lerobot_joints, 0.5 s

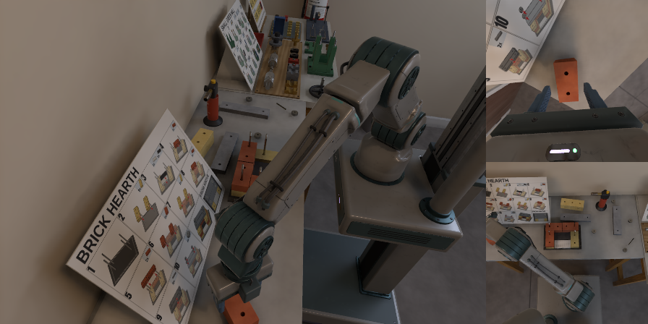R joints -54 44 1 77 -1 58 106, 416 496 83, 0 0 -100, -77 -63 0, 65. Torso joints 513. Base. Camera 397 753 683, 8 -73 -68, -98 -17 6
{"j1.pos": -53.9, "j2.pos": 44.4, "j3.pos": 0.8, "j4.pos": 77.5, "j5.pos": -0.9, "j6.pos": 58.1, "j7.pos": 105.6, "grip.pos": 59, "t1.pos": 513.4, "forward.pos": 0.0, "left.pos": 0.0, "turn_left.pos": 0.0}

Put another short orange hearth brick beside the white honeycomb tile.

{"j1.pos": -54.1, "j2.pos": 47.1, "j3.pos": 0.7, "j4.pos": 78.8, "j5.pos": -0.8, "j6.pos": 54.0, "j7.pos": 105.7, "grip.pos": 59, "t1.pos": 513.4, "forward.pos": 0.0, "left.pos": 0.0, "turn_left.pos": 0.0}
